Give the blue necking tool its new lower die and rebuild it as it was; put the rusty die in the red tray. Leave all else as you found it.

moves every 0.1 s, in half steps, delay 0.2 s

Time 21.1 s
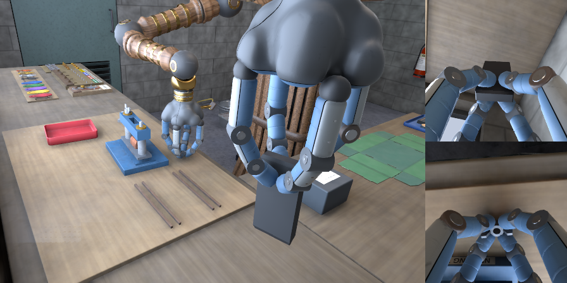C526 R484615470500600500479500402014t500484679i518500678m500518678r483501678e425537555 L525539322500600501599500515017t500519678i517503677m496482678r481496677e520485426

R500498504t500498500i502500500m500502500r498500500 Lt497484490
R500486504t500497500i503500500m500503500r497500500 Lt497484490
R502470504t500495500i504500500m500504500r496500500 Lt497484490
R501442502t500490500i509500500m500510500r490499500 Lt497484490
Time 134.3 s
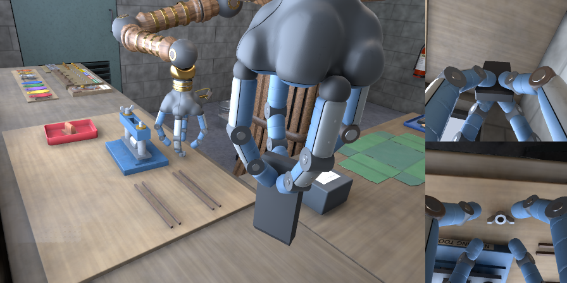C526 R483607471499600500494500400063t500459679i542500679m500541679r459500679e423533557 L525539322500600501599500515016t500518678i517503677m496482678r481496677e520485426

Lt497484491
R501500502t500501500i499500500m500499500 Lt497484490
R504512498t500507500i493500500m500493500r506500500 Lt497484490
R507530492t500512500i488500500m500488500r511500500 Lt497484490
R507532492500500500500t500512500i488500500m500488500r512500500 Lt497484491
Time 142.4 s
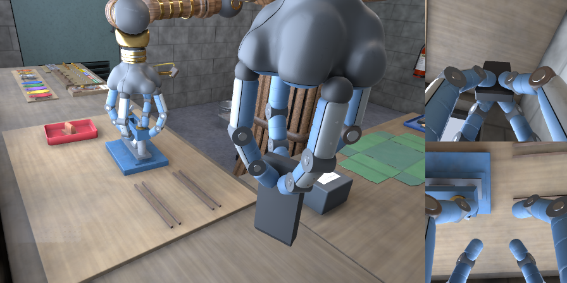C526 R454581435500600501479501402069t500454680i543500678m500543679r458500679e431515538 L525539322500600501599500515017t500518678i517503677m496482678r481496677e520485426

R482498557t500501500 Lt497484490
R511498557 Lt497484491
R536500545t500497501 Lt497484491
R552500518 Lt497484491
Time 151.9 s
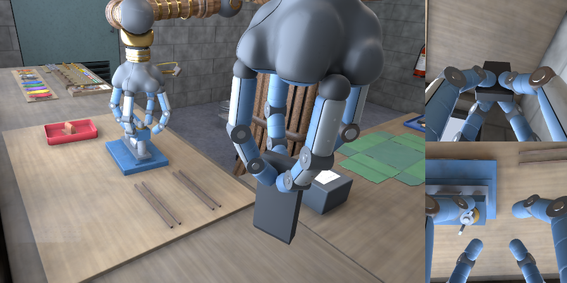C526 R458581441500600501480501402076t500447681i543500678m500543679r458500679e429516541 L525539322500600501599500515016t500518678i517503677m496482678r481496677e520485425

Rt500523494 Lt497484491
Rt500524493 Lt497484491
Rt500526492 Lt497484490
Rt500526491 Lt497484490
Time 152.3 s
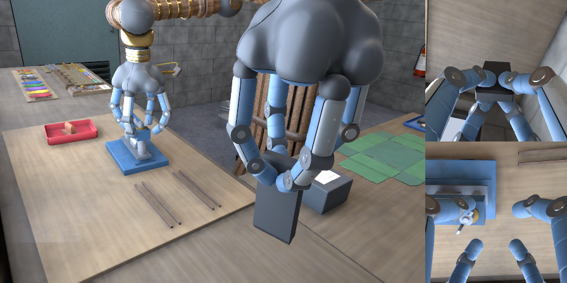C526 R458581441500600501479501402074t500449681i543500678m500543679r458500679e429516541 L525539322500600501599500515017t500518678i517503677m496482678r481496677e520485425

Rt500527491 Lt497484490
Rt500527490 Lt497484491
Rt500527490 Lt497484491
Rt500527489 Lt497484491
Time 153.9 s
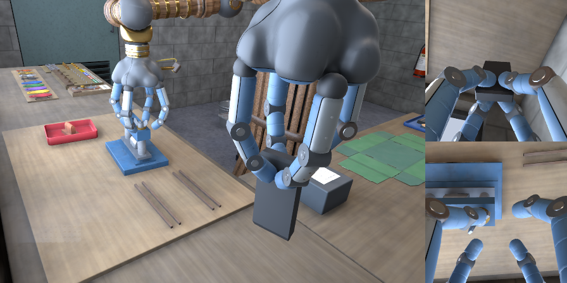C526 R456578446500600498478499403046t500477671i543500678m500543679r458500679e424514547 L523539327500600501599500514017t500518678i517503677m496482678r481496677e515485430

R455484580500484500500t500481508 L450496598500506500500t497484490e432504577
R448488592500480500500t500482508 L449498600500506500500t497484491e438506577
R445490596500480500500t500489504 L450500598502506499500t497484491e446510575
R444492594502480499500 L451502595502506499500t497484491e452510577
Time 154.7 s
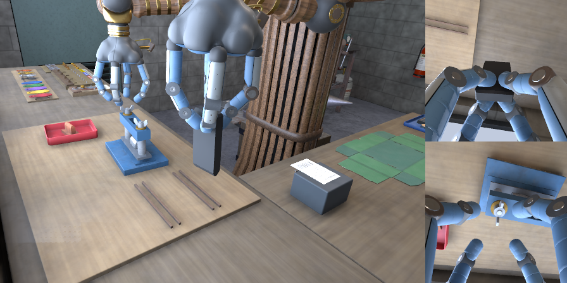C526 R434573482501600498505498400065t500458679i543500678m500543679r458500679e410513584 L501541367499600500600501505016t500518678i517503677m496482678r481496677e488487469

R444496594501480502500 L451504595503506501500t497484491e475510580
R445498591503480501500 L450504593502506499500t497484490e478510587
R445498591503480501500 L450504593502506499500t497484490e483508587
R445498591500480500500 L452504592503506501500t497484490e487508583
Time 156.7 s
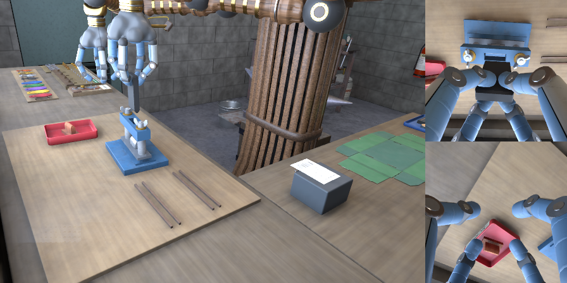C526 R400574536500600498545498411065t500458679i543500678m500543679r458500679e413515639 L447556465497600502599503484016t500518678i517503677m496482678r481496677e490499558

L505510497t497484490e496504495
L504504500t497484490e497504493
Lt497484491
Lt497484491
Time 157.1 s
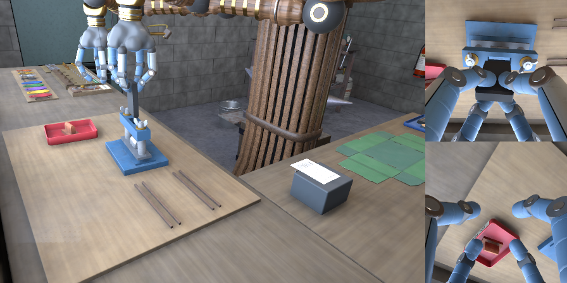C526 R400574535500600498545498411065t500458679i543500678m500543679r458500679e413514639 L447560465497600503599504483016t500518678i517503677m496482678r481496677e491500559

Lt497484491
Lt497484491
Lt497484490
Lt497484490
R504498498 L505496497t497484490
R505498497 L508496494t497484491
R505498497 L508496494t497484491
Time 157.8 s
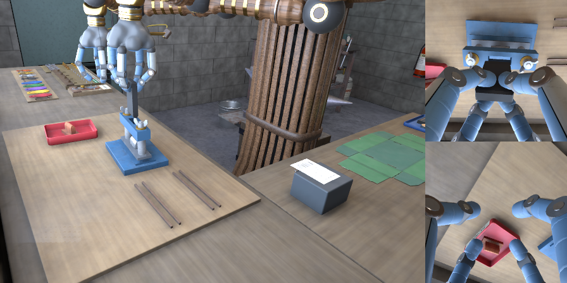C526 R401574535500600498545498411065t500458679i543500678m500543679r458500679e413515639 L447560465497600503599504483016t500518678i517503677m496482678r481496677e491501558

Lt497484491
Lt497484490
Lt497484490
Lt497484490
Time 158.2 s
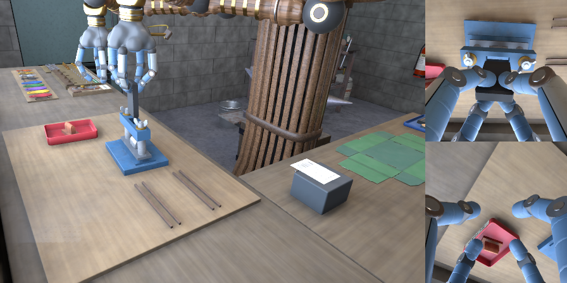C526 R401574535500600498545498411065t500458679i543500678m500543679r458500679e413515639 L448560464497600503599504483016t500518678i517503677m496482678r481496677e490501558

L504504500t497484491
L504516500502500499500t497484491
L504526500t497484491
L504532498t497484491
L504546500t497484490e500526496
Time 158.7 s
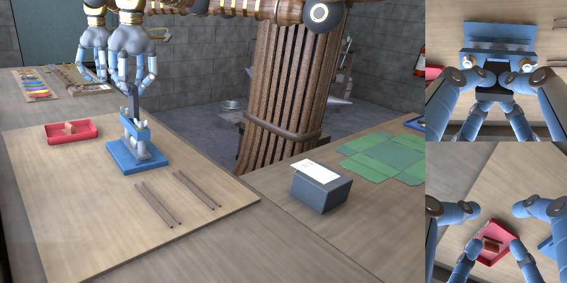C526 R401574535500600498545498411065t500458679i543500678m500543679r458500679e413515639 L448565464497600504599503483016t500518678i517503677m496482678r481496677e490503558

L504560500t497484490e499532498
L506554499t497484491e500532496
L504534500t497484491e499526494
L503510501t497484491e499504498
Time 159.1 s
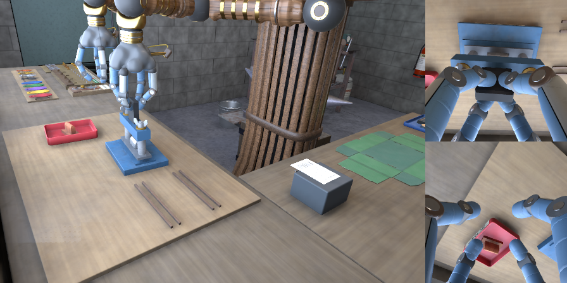C526 R401574535501600498545498411065t500458679i543500678m500543679r458500679e413515639 L448577464498600504599503483016t500518678i517503677m496482678r481496677e490510558

Lt497484491
Lt497484490
Lt497484490
Lt497484490
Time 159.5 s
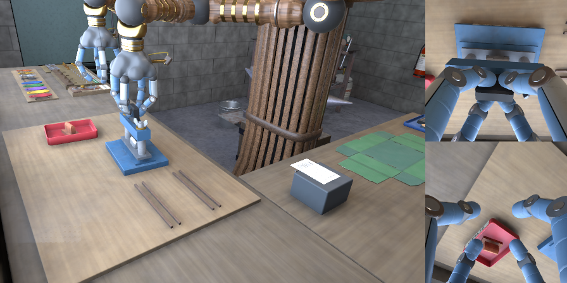C526 R401574535500600498545498411065t500458679i543500678m500543679r458500679e413515639 L448579464497600504599503483016t500518678i517503677m496482678r481496677e491511558

L504500500t498485492i485491491m509519489r516510491
Lt499493497i493496497m504508496r507504497
L503498501t500501500i501500500m501500500r500501500
Lm501499500r499501500
L504496498t500502500i502499500m501498500r498501500
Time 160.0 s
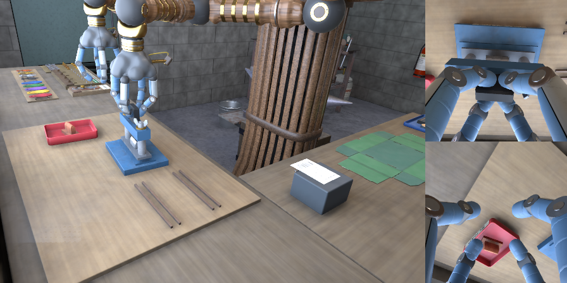C526 R401574535500600498545498411065t500458679i543500678m500543679r458500679e413515639 L448579464497600504599503483018t500519679i517504677m495482678r481495677e491511558

L504486498t500502500i502499500m501498500r498501500
L504472498t500504500i504499500m501496500r496501500
L508458498t500511499i512497500m503488499r489503500
L514450496t500515500i517497501m503483500r483504501
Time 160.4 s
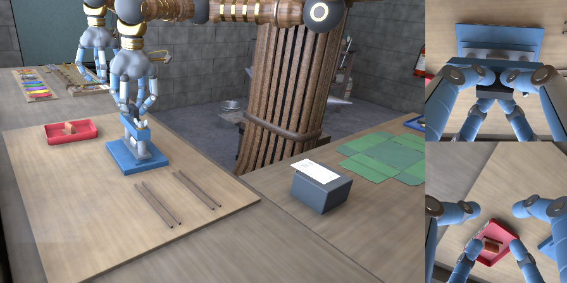C526 R401574535500600498545498411065t500458679i543500678m500543679r458500679e413515639 L448576464497600504599503483024t500522679i520504677m496479679r478495678e490509558

L533456489t500514500i517497501m503484500r484504501e496474495
L558468478m502490501r491502501
L581478470
L592480465
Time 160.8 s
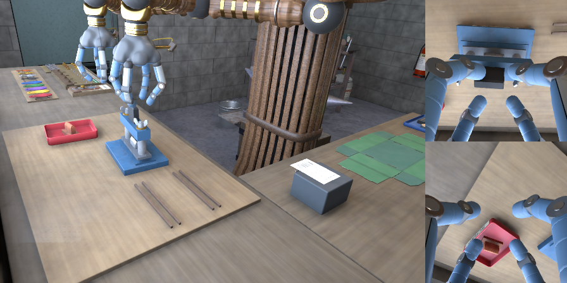C526 R401574535500600498545498411065t500458679i543500678m500543679r458500679e413515639 L453568462497600504599504483055t500537678i536501678m499463678r462499678e490505558

L596484465e491490480
L596486465
L594490466
L588494466
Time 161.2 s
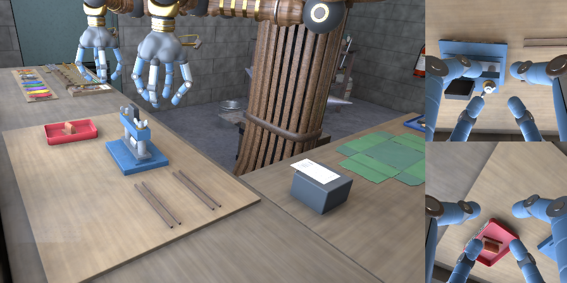C526 R401574535500600498545498411065t500458679i543500678m500543679r458500679e413515639 L472564455496600504598504483059t500539678i539500678m500461679r461499679e489503555

L567496474
L543504484
L525504493
L514502496
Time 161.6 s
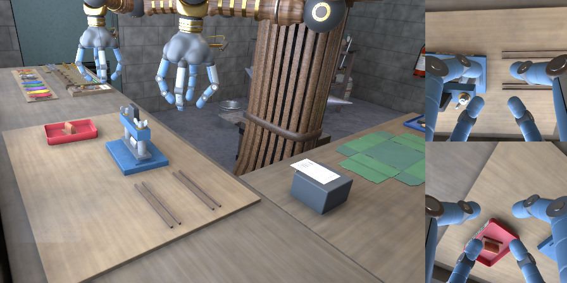C526 R401574535500600498545498411065t500458679i543500678m500543679r458500679e413515639 L490563448497600504599504483059t500539678i540500678m500461679r461499679e486503549

hold
L504500498
hold
hold
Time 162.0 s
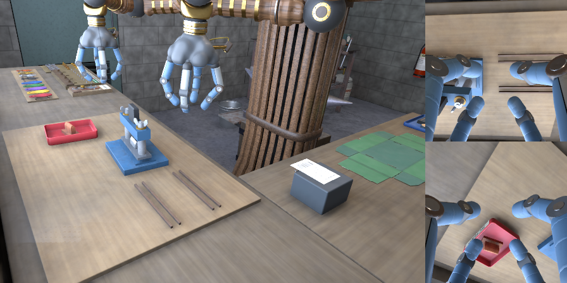C526 R401574535500600498545498411065t500458679i543500678m500543679r458500679e413515639 L491564448497600504599503483059t500539678i540500678m500461679r461499679e486504548

hold
hold
hold
hold
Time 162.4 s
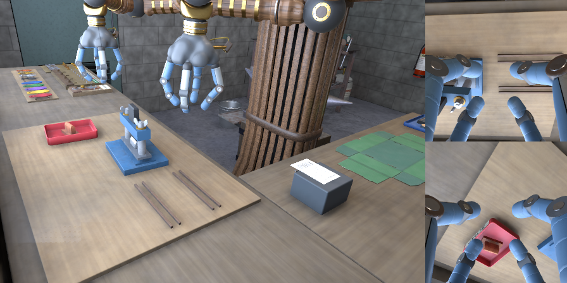C526 R401574535500600498545498411065t500458679i543500678m500543679r458500679e413515639 L491564447497600504599503483059t500539678i540500678m500461679r461499679e486504548

hold
hold
hold
hold
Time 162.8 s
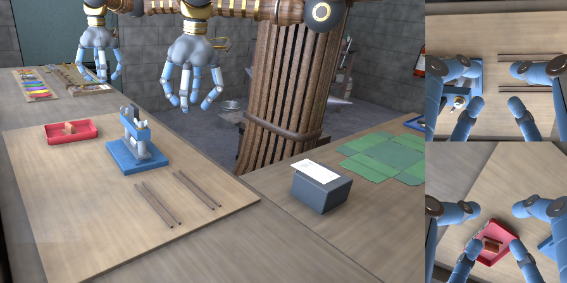C526 R401574535500600498545498411065t500458679i543500678m500543679r458500679e413515639 L491564447497600504599503483059t500539678i540500678m500461679r461499679e486504548

done
